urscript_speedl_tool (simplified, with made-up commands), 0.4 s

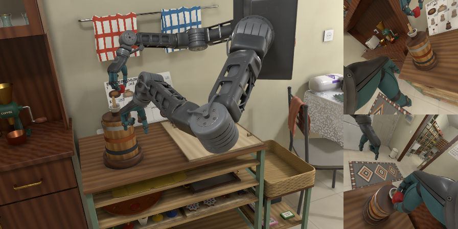R -267 392 1330, 1 100 0, -57 0 -82, 29, tips 15 24 124, 24 68 125, 6 68 125, -10 43 55. L -178 481 1043, 1 100 1, 88 -1 -48, 55, tips 15 1 125, 15 -94 126, 6 -44 74, -10 -40 66. Base. Camera 749, -3 38 92, 100 8 0

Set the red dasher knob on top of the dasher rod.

right: speedl(in_tool([-0.098, 0.089, -0.031, 0.00, 0.01, 0.24]), a=5)
right: rq_move(216)
right: set_thumb([0.000, 0.000, 0.000])
right: set_index([0.000, 0.000, 0.000])
right: set_middle([0.000, 0.000, 0.000])
right: set_ring([0.000, 0.000, 0.000])
left: speedl(in_tool([0.000, 0.000, 0.000, 0.00, 0.00, 0.00]), a=5)
left: rq_move(110)
left: set_thumb([0.000, 0.000, 0.000])
left: set_index([0.000, 0.000, 0.000])
left: set_middle([0.000, 0.000, 0.000])
left: set_ring([0.000, 0.000, 0.000])
set_base([0.000, 0.000, 0.000])
